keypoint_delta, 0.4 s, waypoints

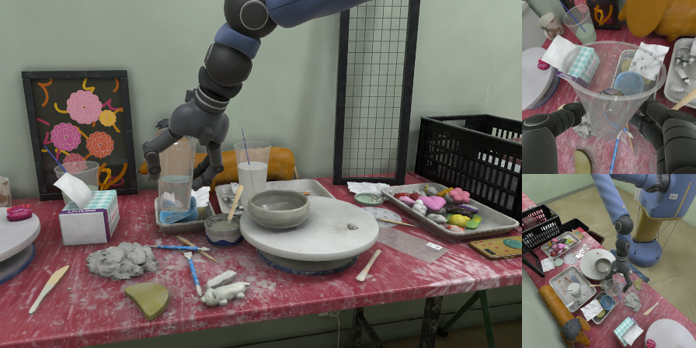R -171 249 761, -44 84 31, 84 27 48, 64, tips 0 -44 176, 15 42 178, -15 42 178. Camera 409, 0 31 95, 100 0 0

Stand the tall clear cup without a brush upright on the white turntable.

R525481484519491559500465545t500509498i500492499m500492499
